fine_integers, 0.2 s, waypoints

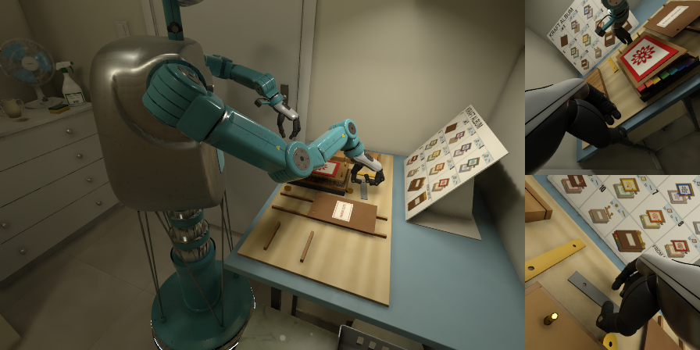R 627 -99 27, 0 0 -100, 87 -50 0, 13, tips 17 27 107, 18 67 108, 6 43 74. L 433 200 112, 0 0 -100, -86 50 0, 16, tips 16 -31 124, 21 -62 125, 4 -62 125. Base. Camera 111 -770 540, 18 83 -52, 98 -22 -1
62696,-9934,2669,-27136,-15757,10,1313,1744,2692,10692,1777,6661,10792,645,4348,7416,43276,20024,11237,15635,-27219,-8,1557,1567,-3136,12385,2119,-6171,12526,402,-6213,12525,0,0,0

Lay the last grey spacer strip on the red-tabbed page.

62672,-9837,1569,-27131,-15762,-10,1311,1740,2697,10691,1774,6594,10803,646,4308,7362,43287,20026,11245,15633,-27223,-8,1575,1562,-3029,12440,2134,-6230,12509,405,-6207,12528,1,0,0
